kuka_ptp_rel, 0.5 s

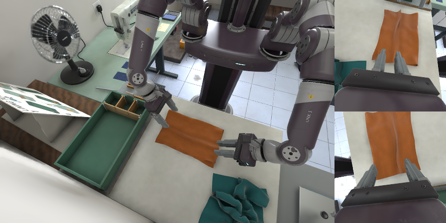R joints 9 38 18 89 -135 -49 -131, 494 -136 72, 3 53 -85, 100 -4 0, 77. L joints 7 44 38 50 -128 -68 -128, 549 87 69, -1 -74 -68, -100 2 0, 27. Torso joints 695. Base. Camera 814 15 657, -49 -25 -84, -39 92 -4

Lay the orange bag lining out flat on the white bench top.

R: PTP_REL {A1 0.58, A2 -5.20, A3 4.97, A4 6.34, A5 12.11, A6 7.70, A7 -3.42}
R: GRIP(47.3)
L: PTP_REL {A1 -0.54, A2 -3.92, A3 4.00, A4 3.65, A5 5.55, A6 6.66, A7 -0.50}
L: GRIP(16.7)
